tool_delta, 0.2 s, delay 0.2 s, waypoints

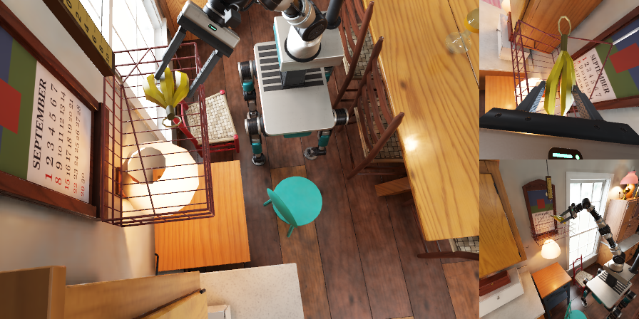R -174 685 397, -60 55 -58, -78 -56 27, 70. Camera 1449, -4 95 30, 100 4 0

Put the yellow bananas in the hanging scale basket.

R425502553505477530493
